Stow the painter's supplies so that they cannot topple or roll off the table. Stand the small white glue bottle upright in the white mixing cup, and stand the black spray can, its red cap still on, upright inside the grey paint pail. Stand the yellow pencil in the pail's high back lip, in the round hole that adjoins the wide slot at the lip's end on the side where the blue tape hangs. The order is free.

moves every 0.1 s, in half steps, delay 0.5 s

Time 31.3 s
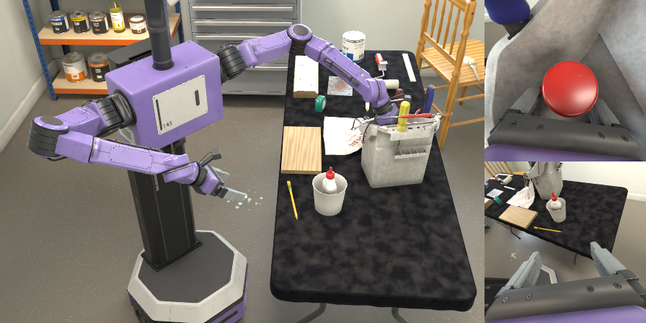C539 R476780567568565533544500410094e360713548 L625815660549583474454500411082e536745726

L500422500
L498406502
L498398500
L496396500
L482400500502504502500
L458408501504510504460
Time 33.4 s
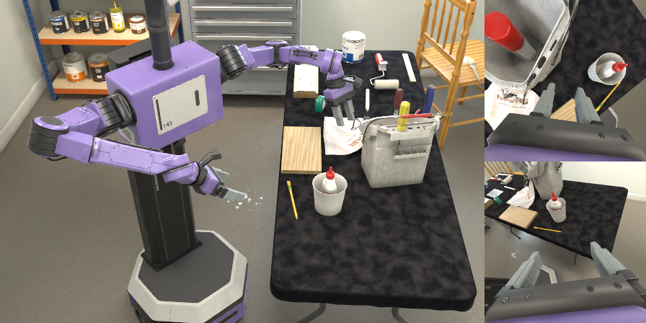C539 R476780567568565533544500410094e360713548 L568794656522593469416501445040e516766743

L404580470513532507500
L406580470513532505500
L408578472510530503500
L419568475508526503500
L436554481506520503500
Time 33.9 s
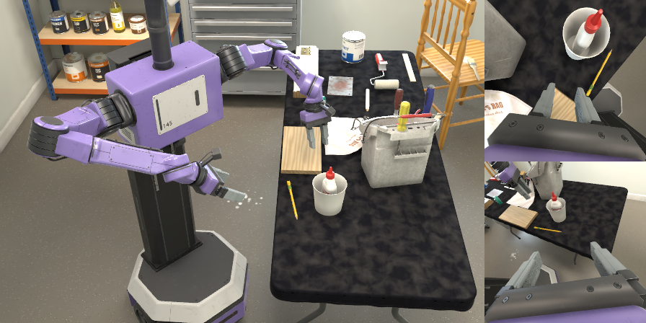C539 R476780567568565533544500410094e360713548 L545813649509596474405501468040e516766744

L463532490504512502500
hold
hold
hold
hold
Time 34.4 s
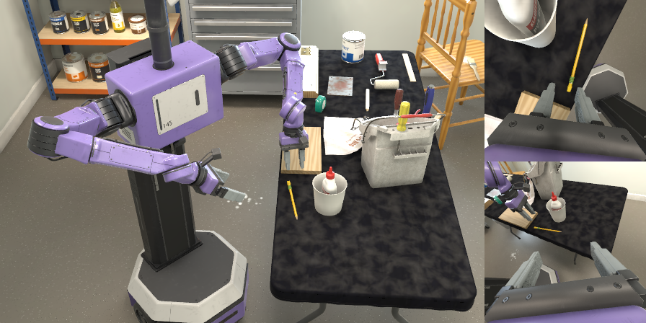C539 R476780567568565533544500410094e361713548 L526828644503598481401500489040e526758737

L500500500
hold
L500508498500500500490
L500524496
L502544496
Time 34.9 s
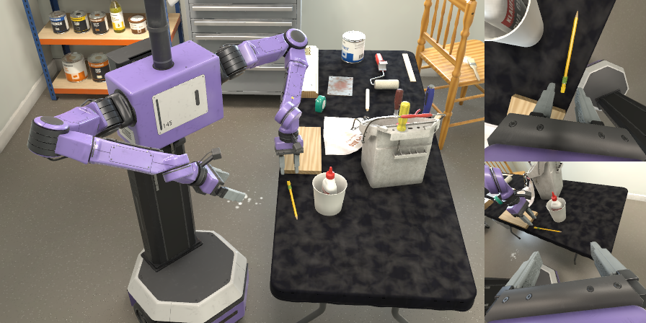C539 R476780567568565533544500410094e361713548 L523831643502598482400500492040e532752732

L503560492
L503564492
L499560490
L497546494
L498530496
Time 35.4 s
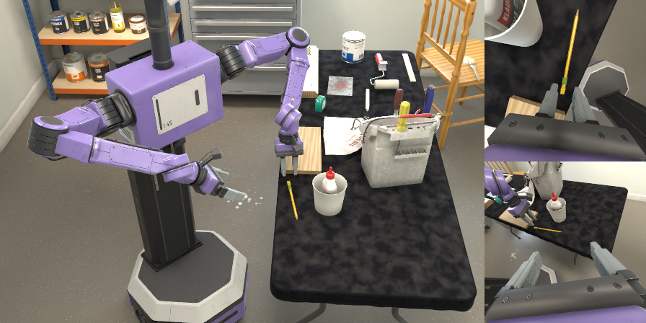C539 R476780568568565533544500410094e360713548 L523834642502598482400500492030e534749730

L500516498
hold
hold
hold
L500500500500500500470
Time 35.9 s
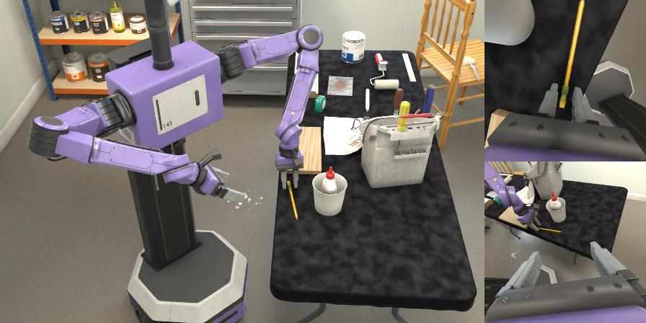C539 R476780567568565533544500410094e361713548 L523847641501598483400500492030e543738711

hold
hold
hold
hold
hold
hold
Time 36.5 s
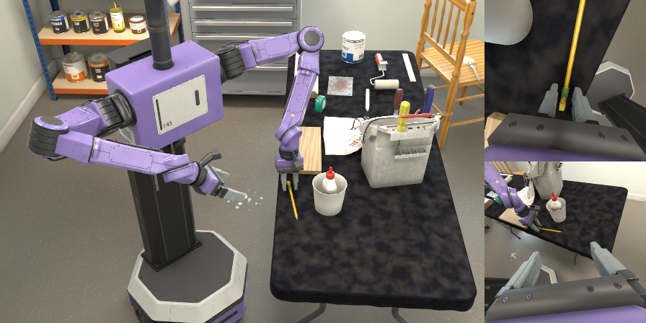C539 R476780567568565533544500410094e360713548 L523848640501598482400500492021e544738708

hold
L502500502
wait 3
L500478500e492502521
L500452500e483502544
L502420498504494502500e477500563
L504400498506486503500
L505384493513478505500
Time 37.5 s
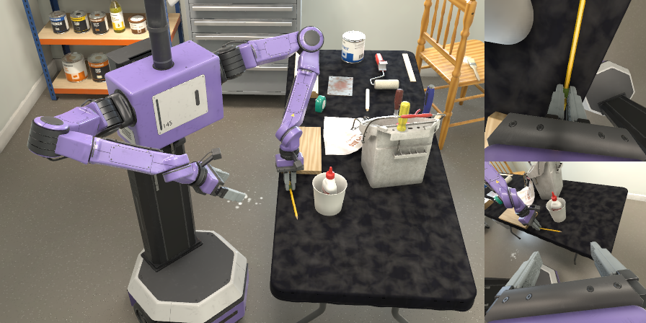C539 R476780567568565533544500410094e360713548 L523848641501598482400500492011e544738709

L507380491515470504500
L511376491519464506500
L515376492519462506500
L518380496519462508500e498444482
L518388500517460510500e497462488
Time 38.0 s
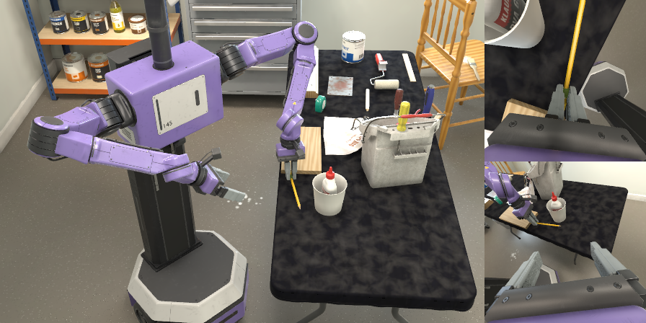C539 R476780567568565533544500410094e360713548 L524833640501599485401499487011e540739719

L521396504517460512500e499482492
L523404506515460512500e499488494
L525412509515460512500e500490496
L527418511516460514500e502494496
L528424513514460515500e501496494
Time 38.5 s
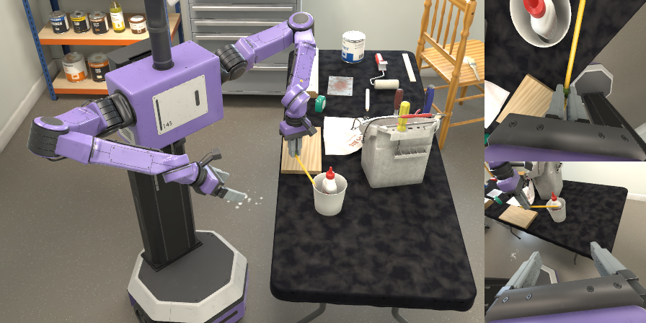C539 R476780567568565533544500410094e360714548 L527803638498600499410498456011e538730720

L530430515514460515500e502498496
L530434517514460515500e500492496
L532436517512462517500e500492496
L532438517510462517500e498490498
L534442518510462517500e498490498
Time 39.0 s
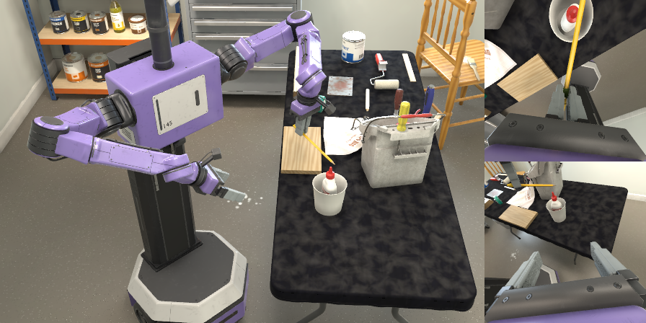C539 R476780567568565533544500410094e360713548 L533782640486599508429495430011e538728720

L534444518510462517500
L536446516508462517500
L538448514506462517500
L540450514506460517500
L542450514504460520500
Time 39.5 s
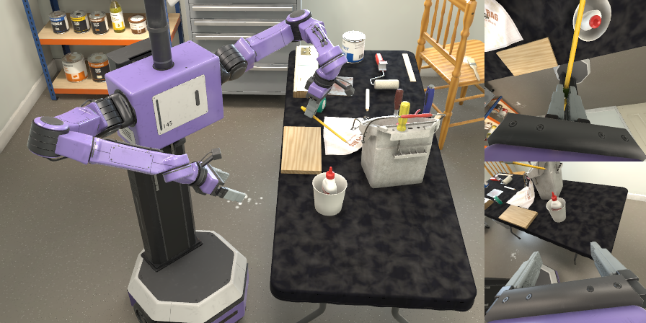C539 R476780567568565533544500410094e360714548 L541767644470595510455495411011e538727720

L543452511504462520500
L545454511502462518500
L547456509500462518500
L549458509498462518500
L551460509498462518500
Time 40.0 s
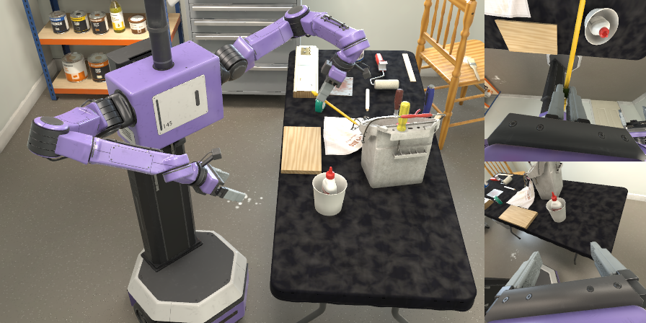C539 R476780567568565533544500410094e360714548 L550755648454589502486495401011e536722720

L553464506496462519500
L555466506496460519500
L555466504494460517500
L555468502492460517500
L556472498492462515500
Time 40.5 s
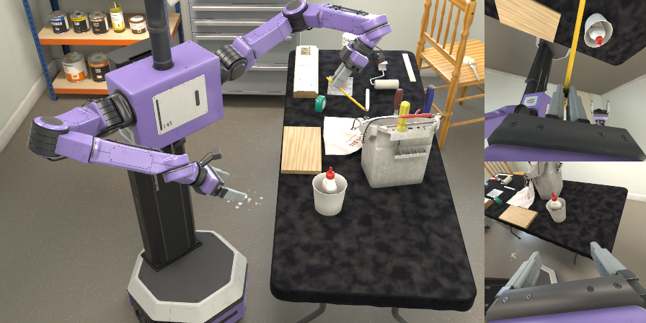C539 R476780567568565533544500410094e360714548 L560746650443582488514495401011e535717718

L558474496490462515500
L557476492490462515500
L557480490487460513500
L559482488487460513500
L559484486485460512500
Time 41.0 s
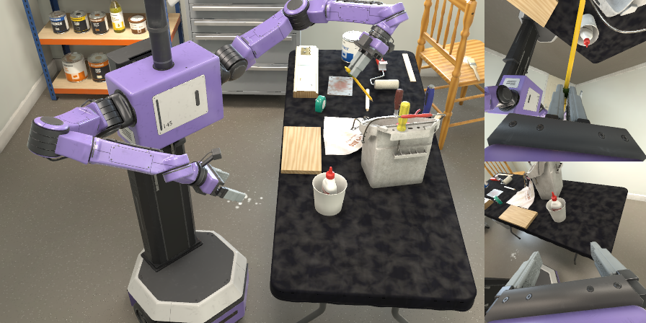C539 R476780567568565533544500410094e360714548 L573738651440572465545495411011e535714714

L561488483483460512500
L560490481483460510500
L562492481483462508500
L560492479483462508500
L560496477483460508500
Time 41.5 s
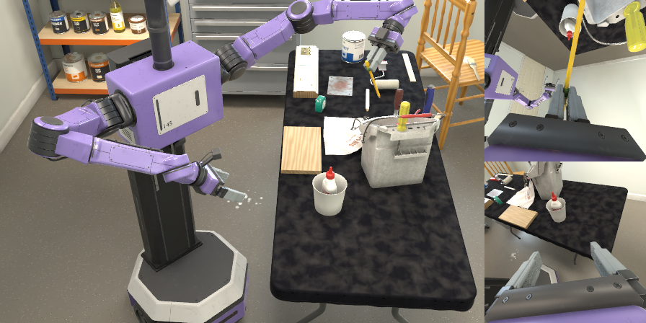C539 R476780567568565533544500410094e360714548 L586733649446560441571495430011e538714709

L562498477483460508500
L562498477481460506500
L562498477481460506500
L562498477481460506500
L562500477481460506500
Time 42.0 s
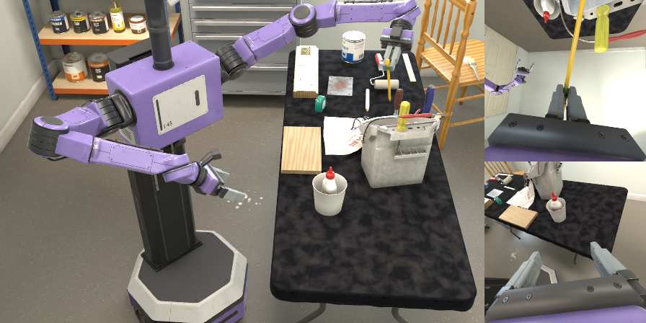C539 R476780567568565533544500410094e360714548 L600731644464547420589494456011e539717707

L562500477481460506500
L560502477483460506500
L554512482484464504500
L545524485486470503500
L527532491
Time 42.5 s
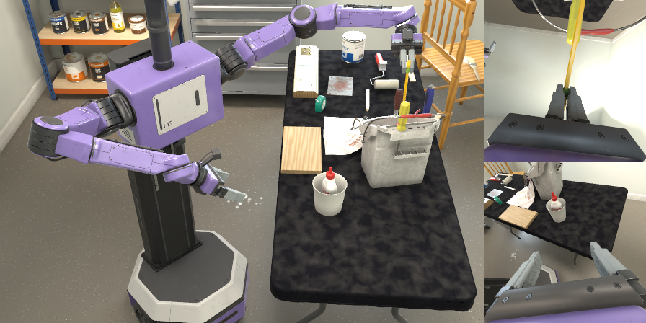C539 R476780567568565533544500410094e360714548 L615730639489533406599495487011e539720710

L512532495496492502500
L502522498
hold
hold
hold
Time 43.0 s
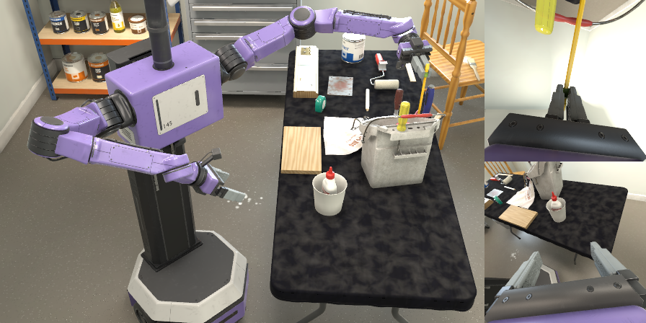C539 R476780567568565533544500410094e360714548 L628734634515520403599500516011e539723714

hold
L500506498
L500512498
L498520500
L498522500
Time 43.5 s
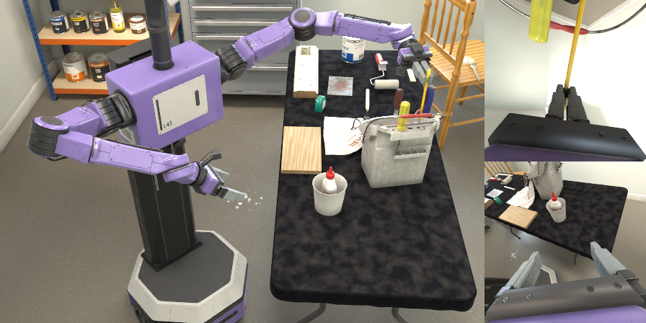C539 R476780567568565533544500410094e360714548 L628736634516520403599500517011e539724714

L500526500
L500528500
L500536500
L500542500
L500554500
L500566500
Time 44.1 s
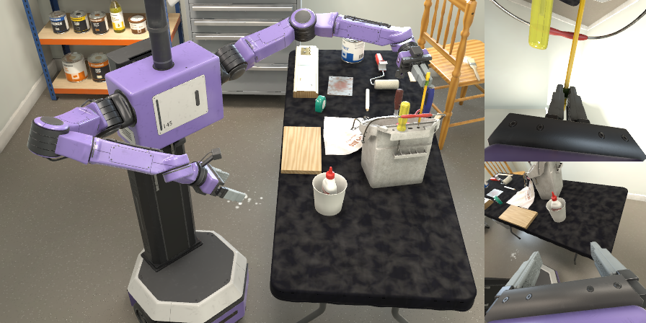C539 R476780567568565533544500410094e360714548 L628740634516520403599500517011e540725715

L500574500
L500574500
L498568502
L498558500
L498540500
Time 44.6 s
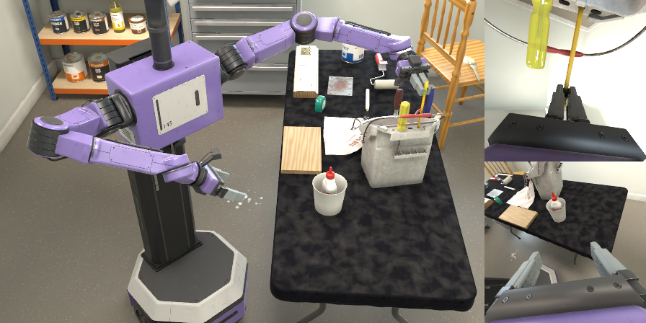C539 R476780567568565533544500410094e360714548 L628748634516519403599500517011e540728715

L500524500
L500510500
L500504500
hold
hold
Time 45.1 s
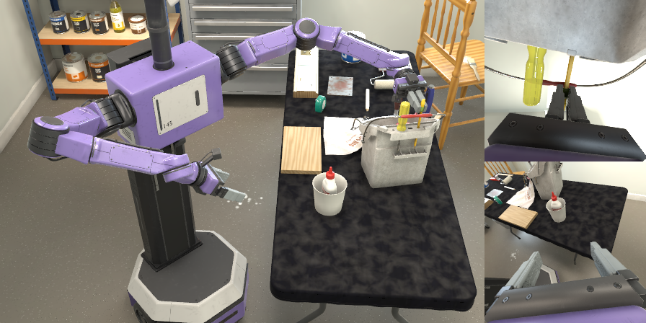C539 R476780567568565533544500410094e360714548 L628765634516519403599500517011e542734714

hold
L500498500500500500511
hold
hold
hold
hold
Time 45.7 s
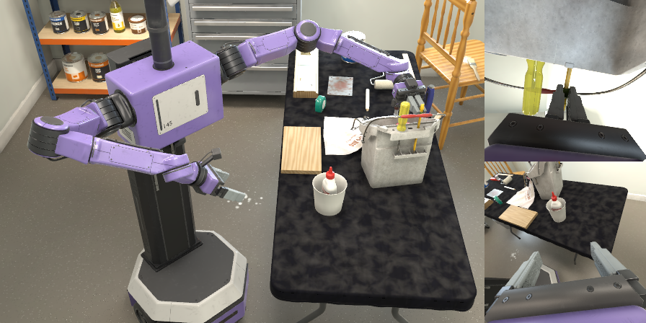C539 R476780567568565533544500410094e360714548 L628768634516520403599500517011e542735713

hold
L498494514
L495484529
L491474547
L488466556
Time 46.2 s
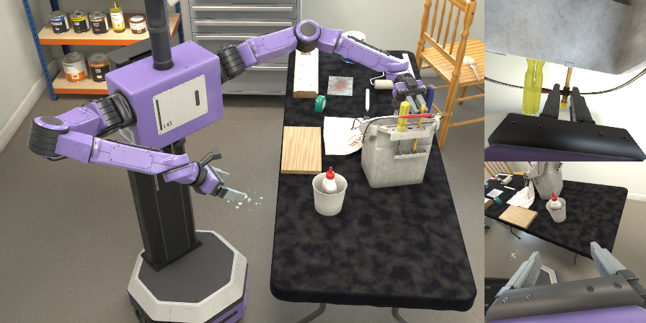C539 R476780567568565533544500410094e360714548 L628768634516520403599500517022e542735713

L484458560
L478452553
L470442535e470594554
L464434520
L454430521
L444430520500500498540e467546534
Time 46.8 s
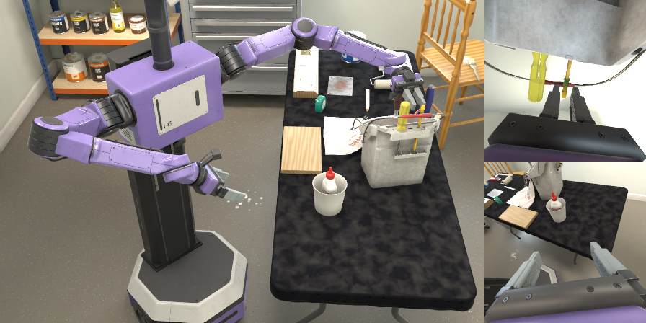C539 R476780567568565533544500410094e360714548 L626763643517520403599500517022e538737723

L441444516500500500540
L451460511500500500540
L470478505500500500532
hold
L498498498
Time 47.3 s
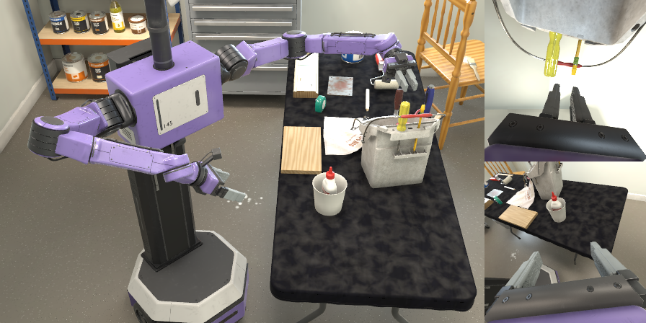C539 R476780567568565533544500410094e360714548 L619749650516520403599500517023e531755732

hold
hold
L498500500
hold
hold
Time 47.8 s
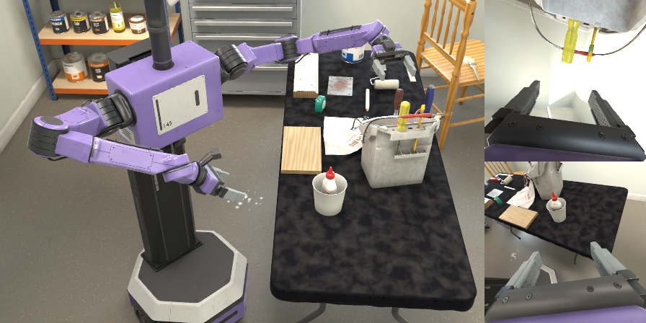C539 R476780567568565533544500410094e360714548 L611742652517520403598500518094e528758736

hold
hold
hold
hold
hold
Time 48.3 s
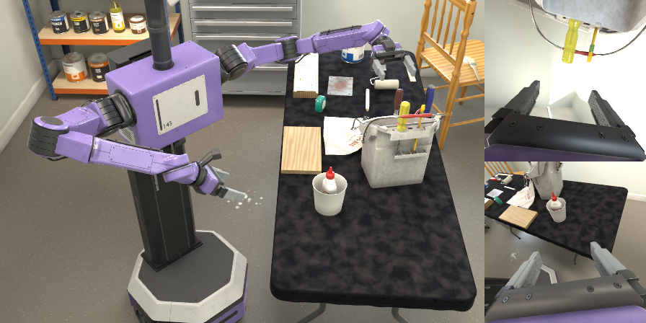C539 R476780567568565533544500410094e360714548 L611742652517520403599500517094e528758736

hold
hold
hold
hold
hold
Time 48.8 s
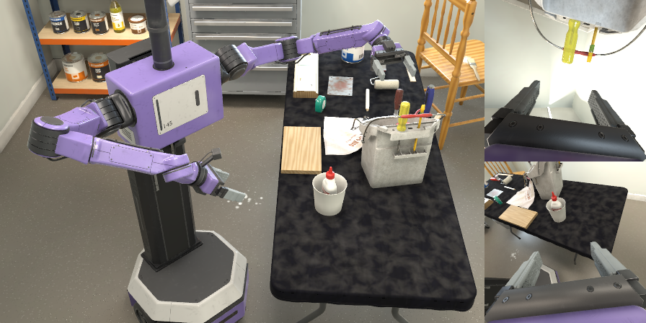C539 R476780567568565533544500410094e360714548 L611742652517520403599500517094e528758736

done
